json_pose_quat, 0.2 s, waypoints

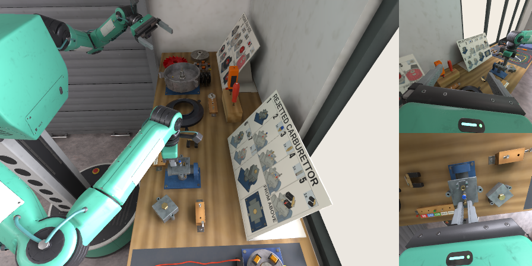R 571 -109 127, 0 -1 -100, 13 -99 1, 11. L 475 350 360, 80 -55 -23, -59 -77 -22, 110. Base. Camera 694 -529 764, -4 66 -75, 100 6 0
{"right": {"position": [0.571, -0.109, 0.127], "rotation": [0.003, 0.998, 0.063, -0.001], "gripper": 0.011}, "left": {"position": [0.475, 0.350, 0.360], "rotation": [0.113, 0.717, -0.317, 0.610], "gripper": 0.110}, "base": [0.000, 0.000, 0.000]}

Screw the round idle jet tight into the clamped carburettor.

{"right": {"position": [0.573, -0.112, 0.128], "rotation": [0.003, 0.953, 0.303, -0.001]}, "left": {"rotation": [0.113, 0.717, -0.318, 0.610]}}
